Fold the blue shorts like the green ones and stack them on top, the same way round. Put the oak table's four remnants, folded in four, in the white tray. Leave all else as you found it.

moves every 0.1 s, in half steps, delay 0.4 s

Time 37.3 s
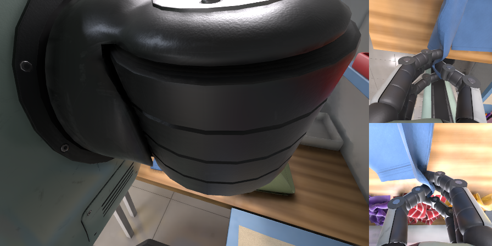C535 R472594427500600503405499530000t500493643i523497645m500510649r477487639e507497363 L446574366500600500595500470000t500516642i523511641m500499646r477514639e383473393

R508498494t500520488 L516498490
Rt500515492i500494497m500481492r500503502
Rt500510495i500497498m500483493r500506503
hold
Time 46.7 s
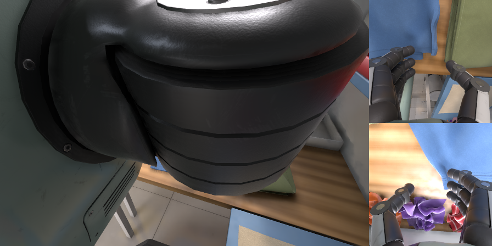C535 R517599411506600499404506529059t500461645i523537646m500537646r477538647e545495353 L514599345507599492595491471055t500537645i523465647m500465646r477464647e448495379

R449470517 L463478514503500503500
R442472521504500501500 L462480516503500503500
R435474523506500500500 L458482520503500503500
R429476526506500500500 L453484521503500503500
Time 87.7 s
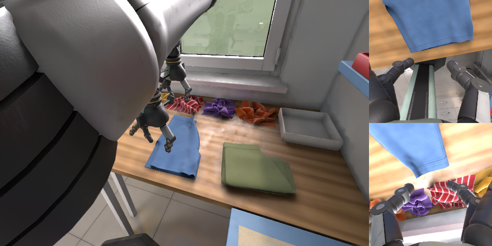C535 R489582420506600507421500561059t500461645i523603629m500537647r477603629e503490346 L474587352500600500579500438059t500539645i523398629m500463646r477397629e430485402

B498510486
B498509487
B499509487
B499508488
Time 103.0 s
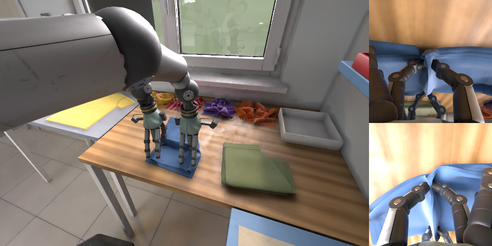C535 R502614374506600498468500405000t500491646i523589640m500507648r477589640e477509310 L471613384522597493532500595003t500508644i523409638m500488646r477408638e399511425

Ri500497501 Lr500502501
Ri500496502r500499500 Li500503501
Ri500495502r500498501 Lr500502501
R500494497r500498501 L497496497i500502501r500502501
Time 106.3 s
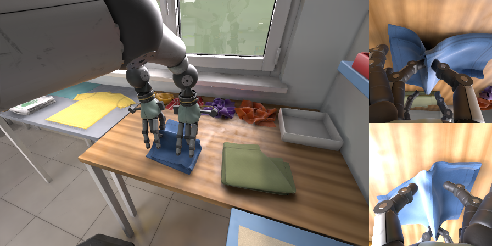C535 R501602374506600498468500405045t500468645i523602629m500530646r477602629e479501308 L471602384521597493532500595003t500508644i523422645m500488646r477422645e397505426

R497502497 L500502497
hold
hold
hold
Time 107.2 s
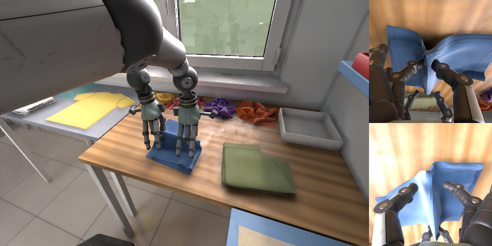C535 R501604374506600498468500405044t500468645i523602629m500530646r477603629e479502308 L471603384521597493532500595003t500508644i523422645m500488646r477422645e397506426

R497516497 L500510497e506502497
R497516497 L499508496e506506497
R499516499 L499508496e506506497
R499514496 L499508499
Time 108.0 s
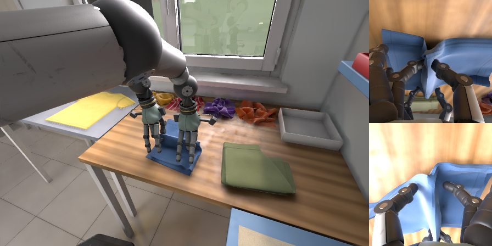C535 R501611374506600497468500405044t500468645i523602629m500530646r477603629e478507310 L471607384521597493532500595003t500508644i523422645m500488646r477422645e398507425

R497500497t500503500m500497500
Rt500505500m500495500
R499500496t500505500
R500500497t500505500m500495500
Rt500505500m500495500
Rt500505500m500495500
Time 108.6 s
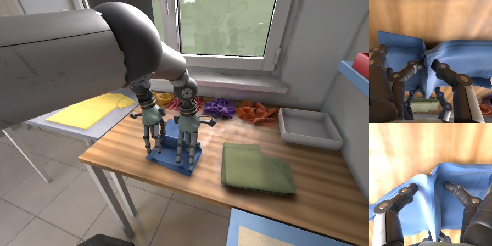C535 R501612374506600498468500405043t500469645i523602629m500529646r477603629e478508310 L471608384521597493532500595003t500508644i523422645m500488646r477422645e398508425

R499498496t500505500m500495500
Rt500505500m500495500
Rt500505500m500495500 L500500497
Rt500505500m500495500
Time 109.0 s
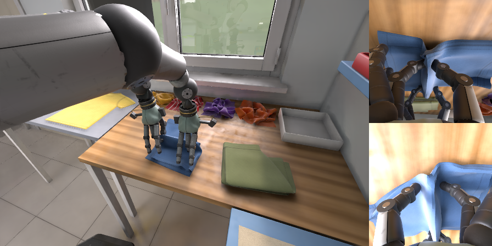C535 R501612374506600498468500405032t500474645i523602629m500523646r477603629e477508310 L471608384521597493532500595003t500508644i523422645m500488646r477422645e398508425

Rt500505500m500495500
Rt500505500m500495500 L499498499
Rt500505500m500495500
Rt500505500m500495500
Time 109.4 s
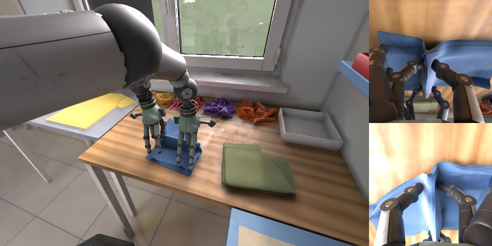C535 R501612374506600498468500405021t500479645i523602629m500518647r477603629e477508310 L471608384521597493532500595003t500508644i523422645m500488646r477422645e398508425

Rt500505500m500494500
Rt500506500m500494500
Rt500506499m500493499
Rt500507499m500491498
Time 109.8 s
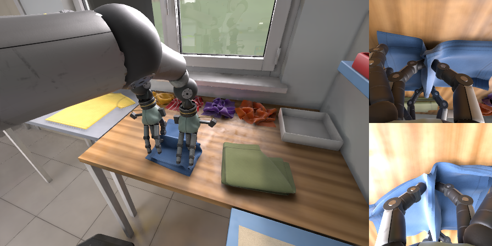C535 R501612374506600498468500405011t500484645i523602629m500513647r477603629e477508310 L471608384521597493532500595003t500508644i523422645m500488646r477422645e398508425

Rt500507497m500488495
Rt500519491i500495504m500470484r500495504
Rt500529483i500494505m500457470r500494505
Rt500533480i500494505m500453464r500494505
Ri500494505r500494505
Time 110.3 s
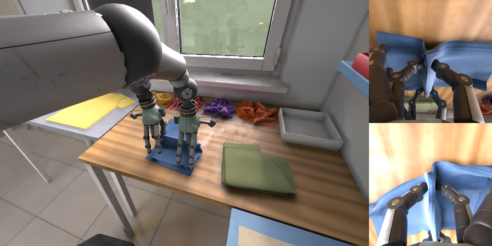C535 R501612374506600498468500405006t500488646i523602629m500511649r477603629e477508310 L471608384521597493532500595003t500508644i523422645m500488646r477422645e398508425

Ri500494505r500494505
Ri500493505r500493505 L500496497
R499490496i500493504r500493504 L500490497
R499480496i500494504 L500480497
R499470496i500494504r500494503 L499470499
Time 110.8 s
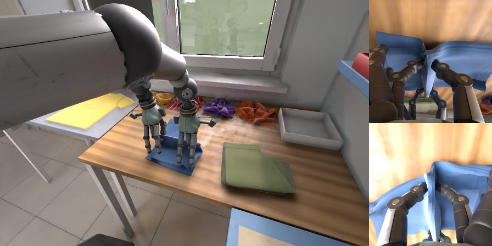C535 R501612374506600498468500405003t500488646i523596635m500509648r477596635e477508310 L471608384521597493532500595003t500508644i523422645m500488646r477422645e398508425

R499462496i500494504r500493504 L497462497
R499458496i500497502r500493504 L497460497
R499458496r500494503 L500460497
R499458496i500501499 L500460497
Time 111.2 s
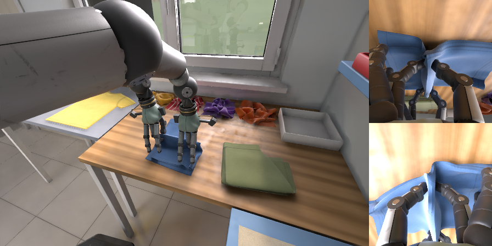C535 R501611374506600498468500405003t500488646i523588640m500509648r477588640e478507309 L471606384521597493532500595003t500508644i523422645m500488646r477422645e398507425

R499458496i500502499 L497460497
R497458497i500501499r500498501 L499458499
R497460497 L500460497
R499466496r500499500 L500466497
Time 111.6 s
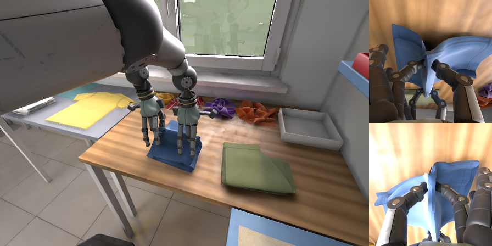C535 R501602374506600498468500405003t500488646i523584643m500509648r477580644e479501308 L471598384522597493532500595003t500508644i523422645m500488646r477422645e397503426

R499476496i500498501 L499476496
Ri500497501
R497496497 L500494497
Ri500497501
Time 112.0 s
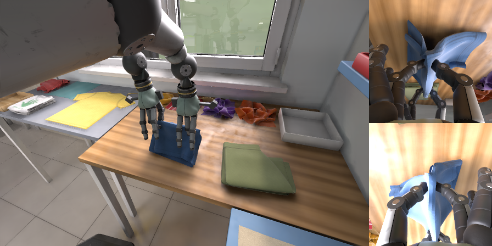C535 R501594374506600498468500405003t500488646i523584643m500509648r477578645e479496307 L471590384522597493532500595003t500508644i523422645m500488646r477422645e395499426

Ri500496502
hold
R500494497501500499500 L499496499
R500480497503500497500i500499500 L499482499501498499500e499484499
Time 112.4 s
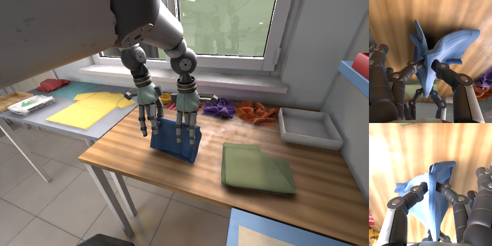C535 R501591374506600498468500405003t500488646i523581644m500509648r477577645e479494307 L471587384521597493532500595003t500508644i523422645m500488646r477422645e395498426

R501462499504500496500 L500462500504496496500
R506440500506498494500 L506442500506496494500
R507428501506496492500 L510430501507496493500
R511426503507498490500 L514428503508496491500
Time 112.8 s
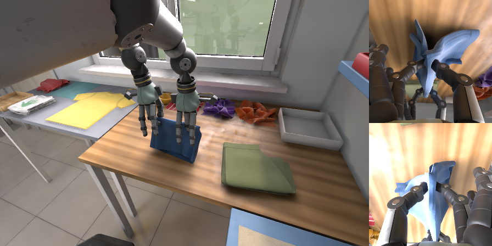C535 R501591374506600498468500405003t500488646i523578645m500509648r477577645e479494306 L471587384521597493532500595003t500508644i523422645m500488646r477422645e395497426

R514434503508498491500 L514436503510496493500
R520446503508498491500 L518446501508496494500e507458484
R523456503508496491500 L523456503508496491500e507454482
R527466504508496489500 L525468503508496491500e510468484
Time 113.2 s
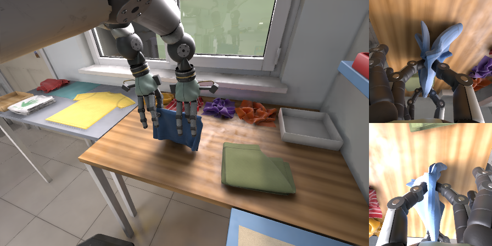C535 R502579375511599501470505405003t500488646i523577645m500509648r477577645e480486303 L473576385525597497529495595003t500508644i523422645m500488646r477422645e394491425

R533474504508496489500 L533476501508494489500
R544480501508494489500 L542480500508492489500
R555482498508494486500 L554482497508492489500
R564482496508494486500 L564484496508492489500
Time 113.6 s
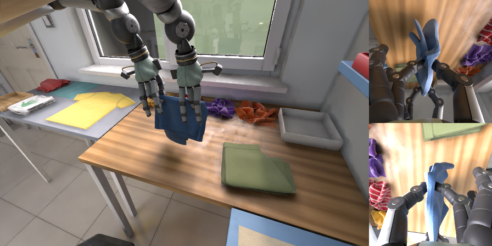C535 R506567377517598508472512405003t500488646i523577645m500509648r477577645e480479299 L477564387531595504526488596003t500508644i523422645m500488646r477422645e394482423

R568484497510494487500 L568486494508494489500
R572486496510496487500 L569486493508494489500
R569490496508494489500m500455466 L571488491508492489500
R571490494508494489500 L569492490508492486500e549500459
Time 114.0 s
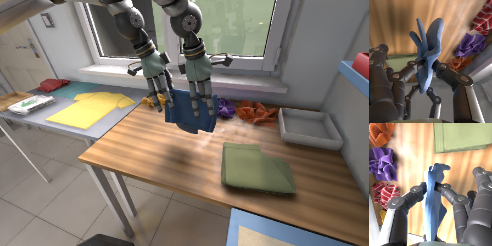C535 R516563378526596514477520405003t500488646i523577645m500509647r477577645e482477296 L486560388538592511520480596003t500508644i523422645m500488646r477422645e399479419

R569494493507494487500 L566494490508492486500
R564496493508494489500 L562496489508494489500
R561496493507494490500 L558498487506494492500e547522462
R562496491506494492500 L561498487506492492500
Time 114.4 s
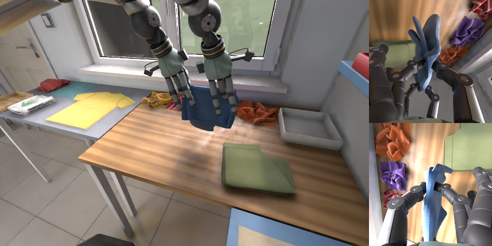C535 R532560378534592521483528405003t500488646i523577645m500509647r477577645e485478292 L502557387544588518513474595003t500508644i523422645m500488646r477422645e409479411

R561498493506494492500 L559498489506492492500
R562498491506494492500 L559498486506494492500
R559498491506494492500 L558498484506494492500
R561498490506494492500 L559498483506492492500
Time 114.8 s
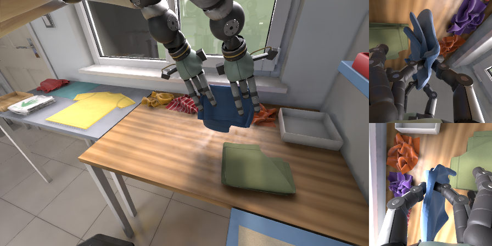C535 R547560377539588528490534406003t500488646i523577645m500509647r477577645e487480290 L517557385550583525506468594003t500508644i523422645m500488645r477422645e419481403

R558498490506494492500 L559500483506494492500
R548498491507494493500 L548500486504496493500
R533498493504496496500 L530498490503496494500
R516496496 L514498494
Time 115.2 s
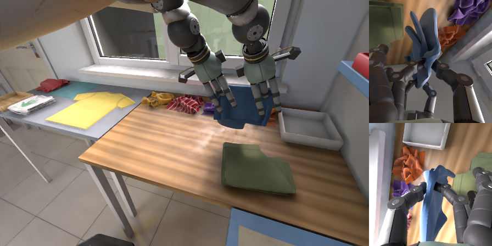C535 R561560376543584532496538407003t500488646i523577645m500509647r477577645e489484289 L531557382552579531500464593003t500508644i523422645m500488645r477422645e428484392

hold
hold
R496498499501500499500
hold
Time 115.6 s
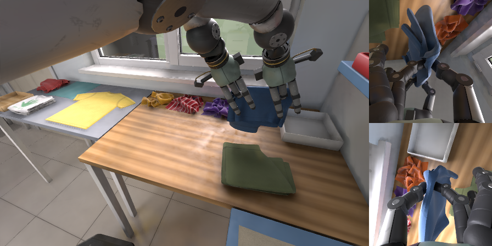C535 R573560374545581537501541409003t500488646i523577645m500509647r477577645e491489289 L542558379554576535494462592003t500508644i523422645m500488645r477422645e435487381

hold
hold
hold
R493496499 L494496500
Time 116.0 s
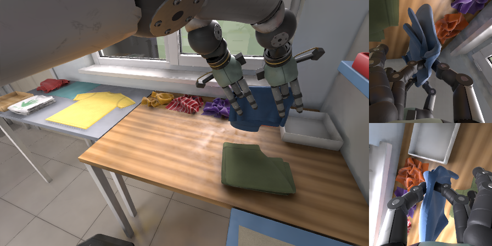C535 R573560374545581537502541409003t500488646i523577645m500509647r477577645e491489289 L542558379555576535494461592003t500508644i523422645m500488645r477422645e435488381

R492496500 L493496501
hold
hold
hold
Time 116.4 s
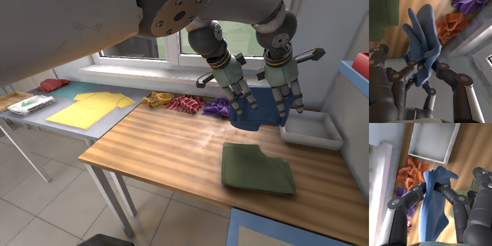C535 R573560374545581538501541409003t500488646i523577645m500509647r477577645e491489289 L542558379555576535494461592003t500508644i523422645m500488645r477422645e435488381

hold
hold
hold
hold
